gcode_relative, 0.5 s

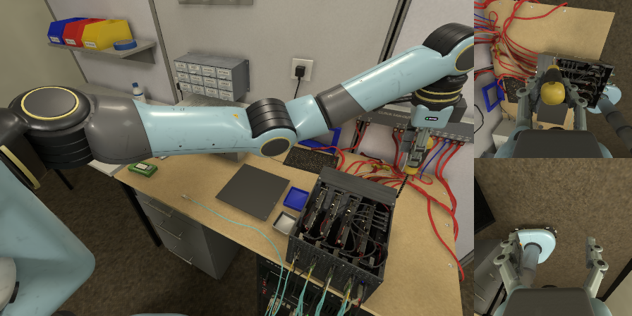R 507 -241 804, -6 0 -100, 0 -100 0, 104. L 543 663 1063, 12 9 -99, 8 -99 -8, 31. Camera 423 132 1419, -42 63 -65, 86 51 -6

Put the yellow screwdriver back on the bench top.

T1 G91 G1 X-0.1 Y-0.2 Z0.0
T2 G91 G1 X-5.4 Y-7.0 Z5.3 A4.9 B-4.7 C-0.5 S0.0
